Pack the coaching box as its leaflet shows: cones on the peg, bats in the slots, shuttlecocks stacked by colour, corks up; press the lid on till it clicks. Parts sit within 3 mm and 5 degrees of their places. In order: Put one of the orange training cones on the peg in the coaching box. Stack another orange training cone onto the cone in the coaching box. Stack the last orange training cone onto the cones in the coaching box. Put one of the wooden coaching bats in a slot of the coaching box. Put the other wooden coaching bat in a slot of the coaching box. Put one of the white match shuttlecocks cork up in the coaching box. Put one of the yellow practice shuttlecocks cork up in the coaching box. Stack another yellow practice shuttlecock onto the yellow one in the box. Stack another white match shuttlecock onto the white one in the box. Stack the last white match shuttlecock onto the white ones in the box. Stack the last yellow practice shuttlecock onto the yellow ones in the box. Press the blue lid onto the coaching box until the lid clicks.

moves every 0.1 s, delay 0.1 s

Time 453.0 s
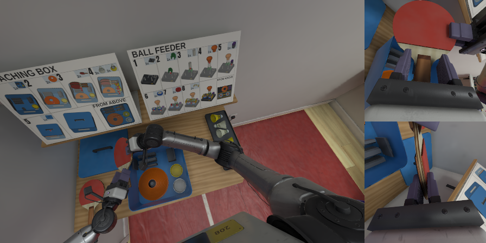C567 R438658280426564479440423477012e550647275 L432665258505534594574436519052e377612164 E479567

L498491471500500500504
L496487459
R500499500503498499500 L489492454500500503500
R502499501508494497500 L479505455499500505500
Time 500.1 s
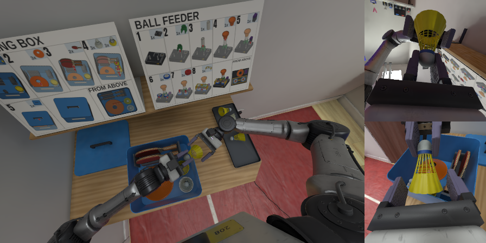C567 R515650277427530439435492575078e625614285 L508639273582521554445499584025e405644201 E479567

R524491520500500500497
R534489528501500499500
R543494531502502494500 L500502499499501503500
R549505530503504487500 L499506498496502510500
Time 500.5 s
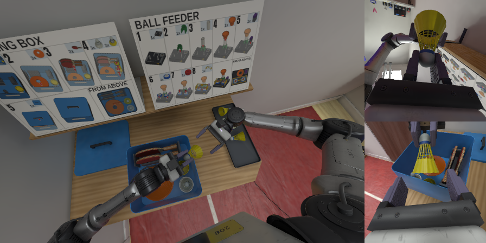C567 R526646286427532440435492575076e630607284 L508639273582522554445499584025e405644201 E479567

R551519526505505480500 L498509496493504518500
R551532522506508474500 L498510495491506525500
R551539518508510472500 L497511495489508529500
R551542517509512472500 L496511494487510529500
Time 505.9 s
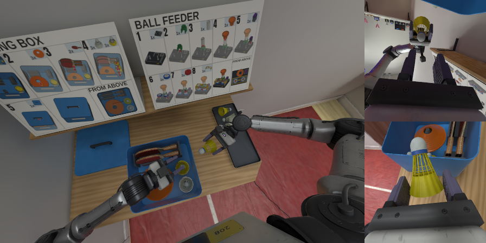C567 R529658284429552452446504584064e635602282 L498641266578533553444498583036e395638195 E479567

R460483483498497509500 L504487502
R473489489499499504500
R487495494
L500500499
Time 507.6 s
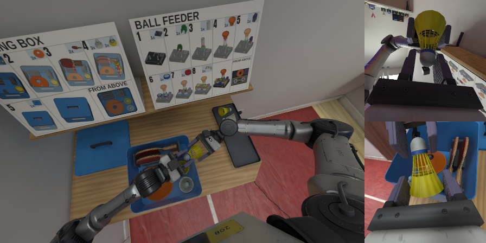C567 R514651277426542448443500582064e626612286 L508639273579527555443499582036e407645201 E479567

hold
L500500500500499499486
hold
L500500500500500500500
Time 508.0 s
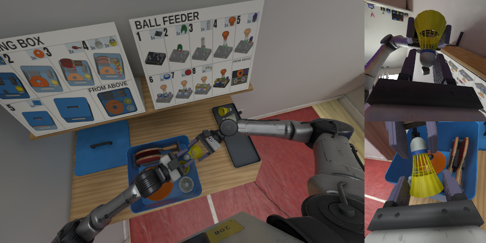C567 R514651277426542448443500582064e626612286 L508639273579526555443500582036e407646201 E479567

hold
hold
hold
hold
L500500500500500500496
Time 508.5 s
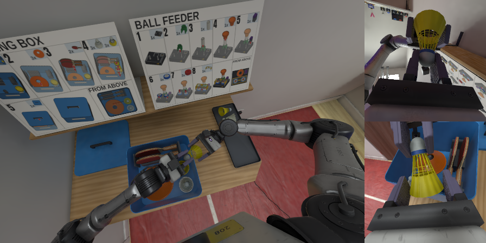C567 R514651277426542448443500582064e626612286 L508639273579527555443500582025e407646201 E479567

hold
hold
R500500500500500500514
hold
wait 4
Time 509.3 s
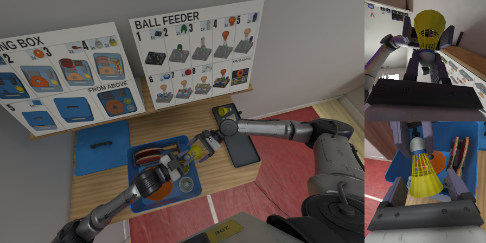C567 R514651277426542448443500582078e626612286 L508639273579527555443500582025e407646201 E479567

R505497503
R513493509
R523488516501500500497 L501500500
R531484521502499500500
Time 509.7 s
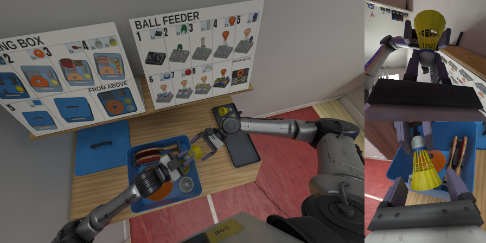C567 R517649279426542448443500582078e628610285 L508639273579527555443500582025e407646201 E479567

R535487524508496501500 L500502499499501503500
R535495525519492501500 L499506497497502509500
R531504523528488501500 L497508496494504516500
R526512519533484500500 L497510495491507523500
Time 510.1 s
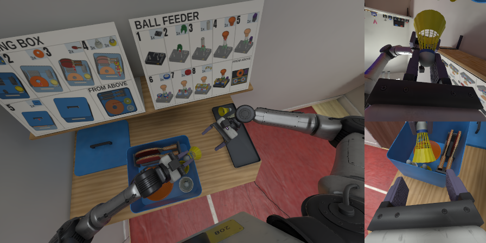C567 R532645290429551451437484576075e636599282 L508641272577535552445497583025e406645202 E479567

R521518517534481500500 L497511495489510528500
R518521515534479499500 L496511494487511529500
R518522514533477497500 L495510493486512528500
R518522513532476495500e500495502 L495510493486513527500
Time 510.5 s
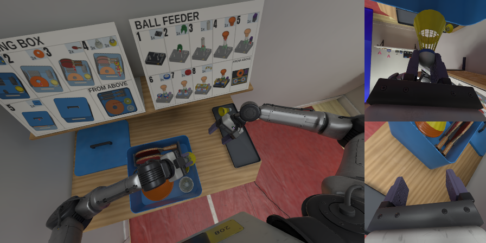C567 R541653297442573464420454538075e639595281 L506645270562571533459493591025e406639220 E479567

R518522514530474494500 L496508494488512523500
R518522514528473493500 L497507495490509516500
R517522513527472492500 L497505496493506509500
R517522513525470490500 L498502498497503504500
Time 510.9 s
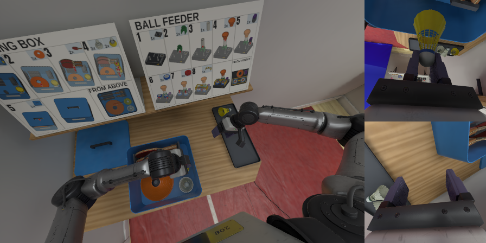C567 R549663303460590481412457483075e638595282 L504649267543590512475499597025e410631237 E479567

R518521514524469488500
R518521514522469487500 L501500500
R518521514520469486500
R518521514518469484500
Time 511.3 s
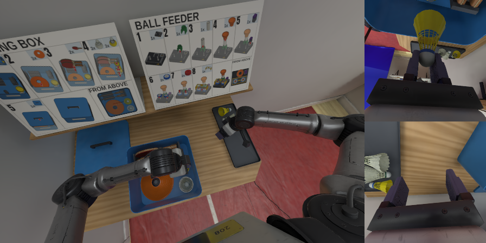C567 R556673309481598500427486433075e637597283 L504649267541591510477500597025e410630239 E479567

R518520514516468482500
R518519514514468480500
R518519514513468479500
R519520514511469478500e490507508
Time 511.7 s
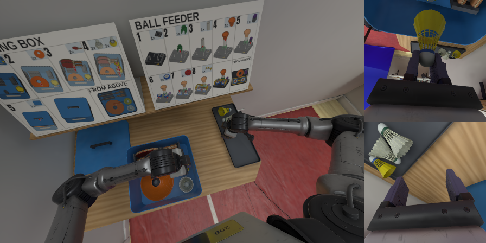C567 R564681315504598519468519407075e634601284 L504649267541591510477500597025e411630239 E479567

R520522515508472478500
R521523517506476480500
R519522514504482485500
R516519511502490491500
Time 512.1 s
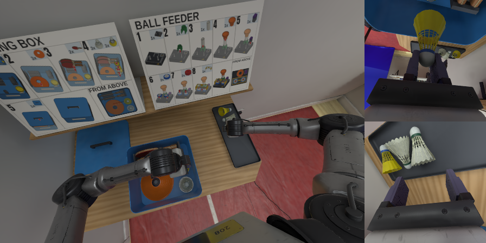C567 R573691322522591535515533407075e630604287 L504649267541591510477500597025e411630239 E479567

R510512507501496496500
R504505503
hold
R500500500500501500500
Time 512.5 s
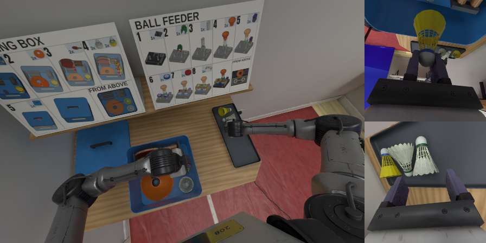C567 R576695325524589538522533408075e628606287 L504649267541591510477500597025e410630239 E479567

hold
R501505502 L500506500
R503513506 L500516500
R504517508 L501529500499500500500
R504517508 L500542500
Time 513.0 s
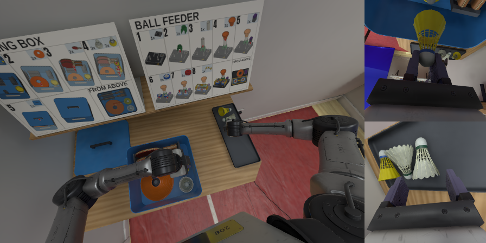C567 R577699326525589538522533408075e627607287 L504654267541591510477500597025e410631237 E479567

R504515506 L500549500
R504512504 L500549500
R502509504 L500544500
R502507503 L499536500
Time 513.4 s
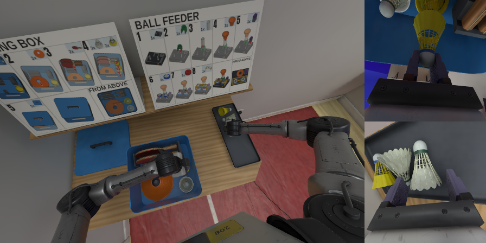C567 R579705329525589538522533408075e625610288 L505674267541591509477501597025e411637230 E479567

R501504502500500500497 L499528500
R501502501500500500496 L500521500
L500516500
L500512500
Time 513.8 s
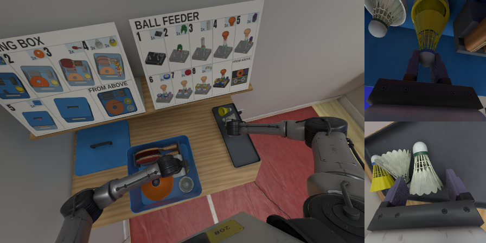C567 R579706330525589538522533408073e624611288 L504686267541591509477500597025e413640226 E479567

R500500500500500500497 L500510500
L500507500
R500500500500500500497 L500505500500500500511
hold
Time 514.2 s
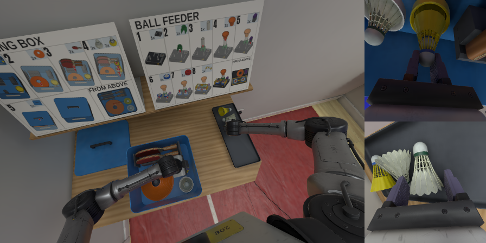C567 R579706330525589538522533408065e624611288 L504690267541591509477500597025e413641225 E479567

R500500500500500500497
hold
hold
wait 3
R500488498 L500489500
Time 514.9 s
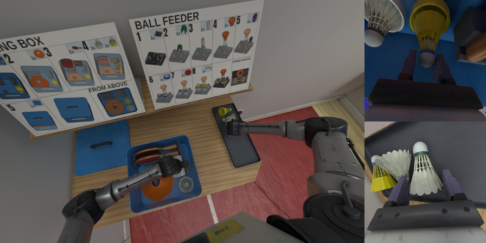C567 R579706330525589538522533408064e624611288 L504690267541591509477500597036e413641225 E479567

R500475496500501500500 L500477500
R500463494500503502500 L500467501
R497458492499506506500 L499463500500499499500
R490459487496514513500 L494464498503498496500e485490501
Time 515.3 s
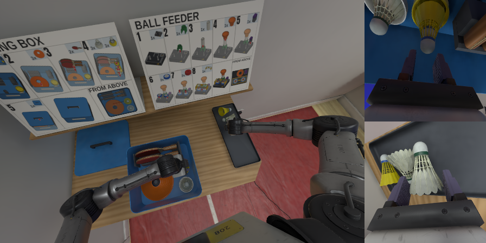C567 R579697328524589537519533408064e629606287 L504682267541591510477500597036e412640227 E479567

R482465482494522520500 L487470497505495492500
R476475480491528523500 L483473498509492485500
R475483480489531523500e507490497 L483472498512490479500
R474487480487532523500e504493498 L486470499513489476500
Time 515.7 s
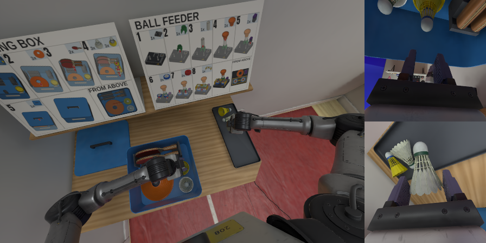C567 R573681321510596525484526405064e635598284 L500667266551584520470496595036e403636222 E479567

R474488481485532521500e504495498 L489467501513489474500
R473488481483531519500 L494465503512490473500
R473488481481531518500 L497464504511491473500
R474488480479531516500 L502465503511492474500
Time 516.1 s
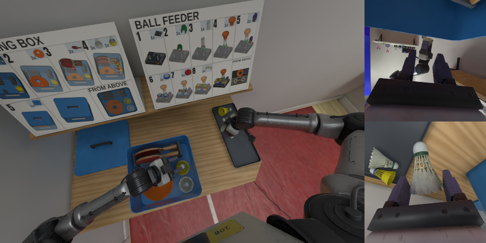C567 R561676313486599504438495422064e637596283 L495653267572555543453493588036e394635203 E479567

R474488481477531514500 L507468500509493477500
R474487481475530512500 L510474498506496484500
R474487481474529511500 L509481497504498492500
R473486481472527509500 L506489499
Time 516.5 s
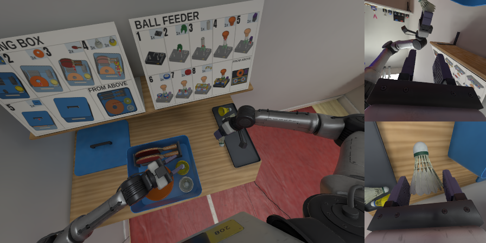C567 R550670304463592484415460465064e637597283 L497640267580525555444499583036e396639193 E479567

R474486481471526508500
R474486482469525506500 L500500500500500499500
R475486482468523505500
R475486481466521504500
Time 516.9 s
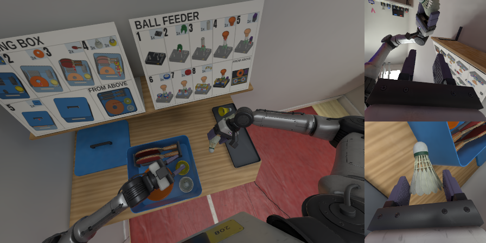C567 R539664296443575466418447521064e636600282 L499637267580522556443499582036e398640192 E479567

R475485481465519503500
R475485481464517502500e491512502
R474484481464515501500
R472483480468512500500
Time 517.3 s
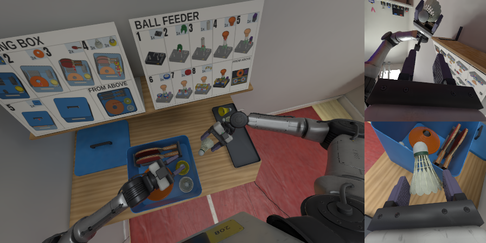C567 R528658288429551452432468566064e633605283 L499637266580521556443500582036e398640192 E479567

R471483478474508499500
R475486481483504500500
R481490486492502500500
R491495493
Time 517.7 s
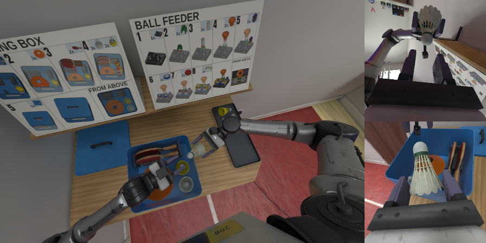C567 R516651279422531445442498582064e628612284 L499637266580521556443500582036e398640192 E479567

R497498498 L500500500
hold
R500500500500500501500
hold
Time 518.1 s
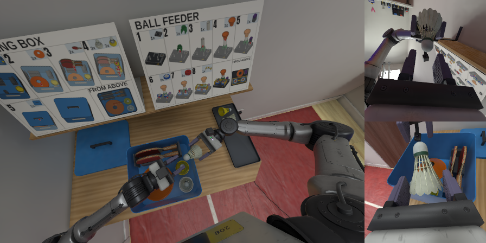C567 R514650277422530445443500582064e626612284 L499637266580521556443500582036e398640192 E479567

hold
L506501505501502499500
L512502510501503498500
L515503512
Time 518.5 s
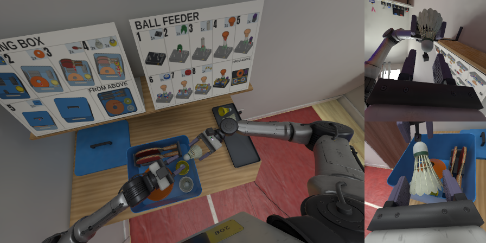C567 R514650277422530445443500582064e626613284 L500638267581521555444499583036e398640193 E479567

L515503510500501500500
L512503507
L509502506
L507502504
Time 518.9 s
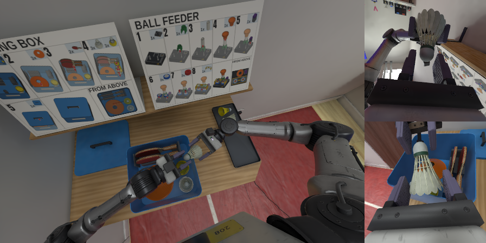C567 R514650277422530445443500582064e626613284 L506639272582520553446499584036e402643199 E479567

L506502503
hold
hold
L500500500500500500486
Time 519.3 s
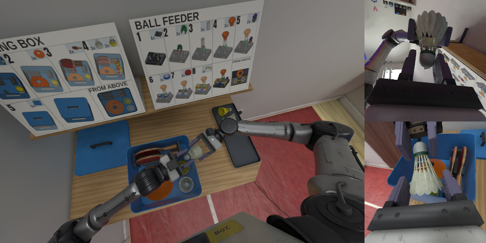C567 R514650277422530445443500582064e626613284 L508639273582520553446500584036e405644201 E479567

hold
hold
hold
hold
hold
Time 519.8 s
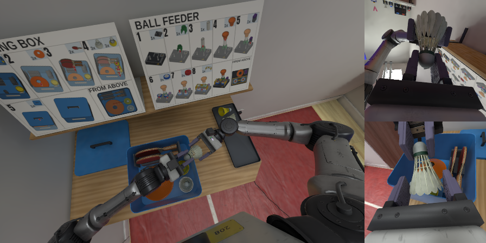C567 R514650277422530445443500582064e626613284 L508639273582520553446499584026e405644201 E479567

hold
L500500499500500500495
hold
hold
R500500501500500500514
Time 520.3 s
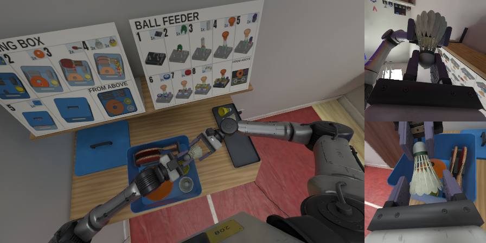C567 R514650277422530445443500582064e626613284 L508639273582520554445499584025e405645200 E479567

hold
hold
hold
hold
hold
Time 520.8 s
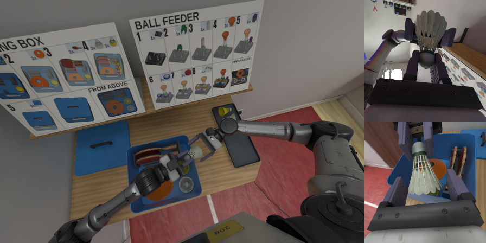C567 R514650277422530445443499582078e626613284 L508639273582520553446499584025e405645200 E479567

R505498503
R513495509
R522493515500500499497
R529493520
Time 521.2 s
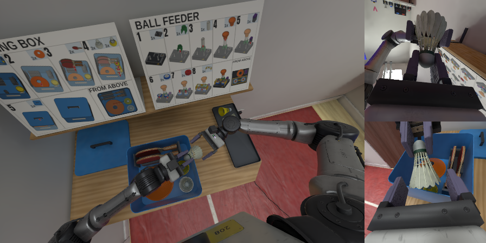C567 R518649280422530445443500582078e628611284 L508639273582520553446499584025e405645201 E479567

R533499526501501498500 L501501497500501502500
R535510532503502494500 L501503490500502506500
R538521535505504487500 L501505485501505512500
R541528536508506480500 L502507483501509519500
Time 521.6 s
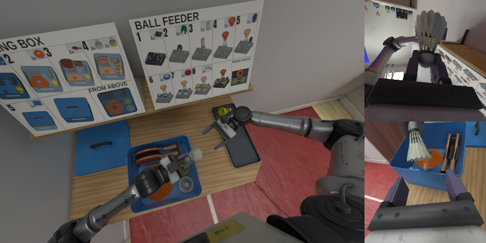C567 R532650292423537448444501583075e635604281 L508640270582525552448496585025e405644200 E479567

R542532536510508476500 L502507483500512524500
R543534535512509475500 L501508483500515526500
R544535533513510475500 L500508482499518526500
R544535532513512476500 L500507481498519525500
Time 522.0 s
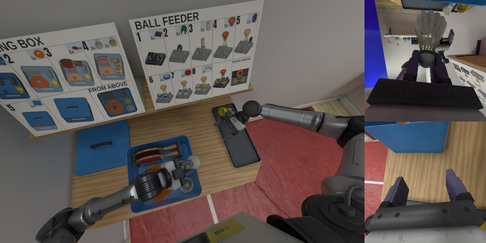C567 R551664307436568465456505590075e639596281 L509644262577552537469480593025e401639211 E479567

R544536533514513477500 L500507481498521524500
R545536532514513477500 L501507481497523522500
R544535533515513478500e498500503 L500506481495524520500
R541532535516513480500e496502505 L499505481494525518500
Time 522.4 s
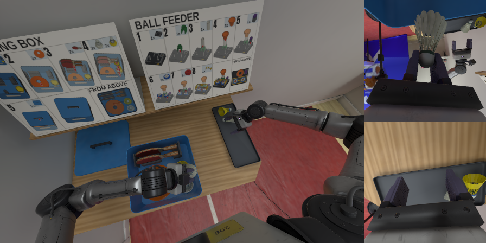C567 R570680321460591491475498597075e640593280 L509647254562577512507479598025e402630230 E479567

R537529538514511484500 L499505481493525516500
R531525540510508489500 L500505480492524513500
R523520536506505493500 L500504481493520510500
R516514527 L500504484495513506500
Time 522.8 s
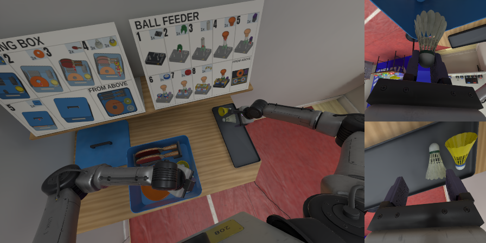C567 R585691338480597512487485598075e637596282 L509649246543589485544494590025e407622246 E479567

R508509515501501499500 L501503488497507503500
R503504506
R500501501
hold
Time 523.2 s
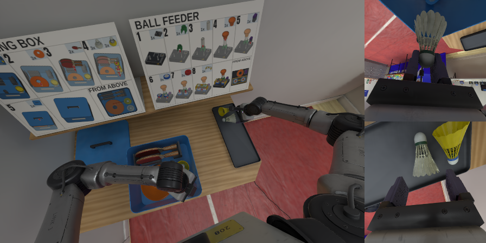C567 R588695344481597514488483598075e634600284 L509650242538590478552499585025e411621249 E479567

hold
R498509500500502500500 L501510499499500501500
R497517501500504500500 L502522499498500501500
R496521501 L501536499
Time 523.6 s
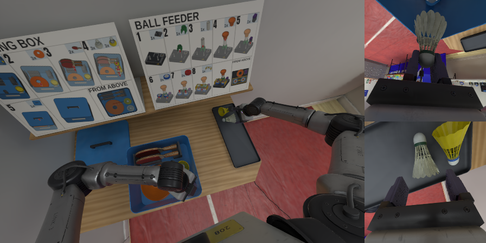C567 R588697344482597515490483598075e634600284 L509653242537590477552501585025e411621249 E479567

R496518502 L500546500
R497515503 L500550500
R498511502 L500548500
R498509501 L500541500
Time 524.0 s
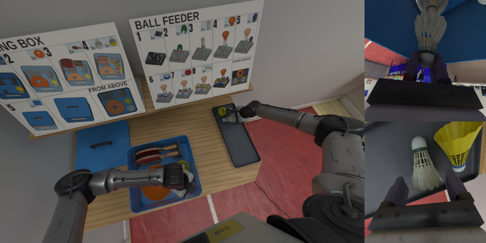C567 R586704345482597515491483598075e630606286 L509672242537590476552502585025e411628242 E479567

R499507501500500500497 L499533501
R500503501500500500496 L499524501
R500501501 L500519500
L501514500
